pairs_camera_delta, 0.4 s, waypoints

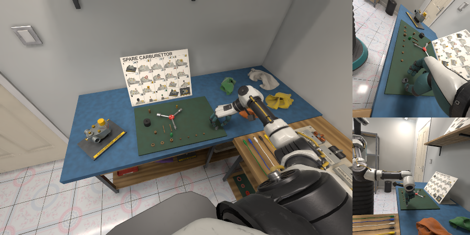R 232 36 808, -6 64 77, -99 -10 1, 30, tips 15 25 124, 24 69 126, 6 69 126, -10 40 66, -21 39 59. Base. Head -26 49. Camera 694, 0 -65 -76

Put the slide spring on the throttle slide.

position x=-3 y=+16 z=+20 grip=+1 thumb thumb_x=+0 thumb_y=+0 thumb_z=+0 ring ring_x=+0 ring_y=+0 ring_z=-1 little little_x=+0 little_y=+0 little_z=+0 | base forward=+0 left=+0 turn_left=+0.0 | head pan=+0.1 tilt=+0.0
